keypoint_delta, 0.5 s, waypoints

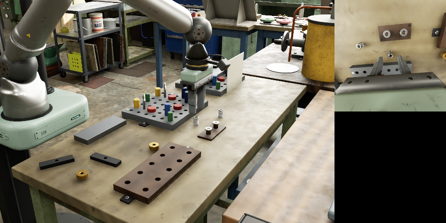R 80 422 988, 0 100 0, -56 0 -83, 39. Base. Camera 483, -1 40 91, 100 2 0

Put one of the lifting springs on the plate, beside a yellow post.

R499533500 B500500500
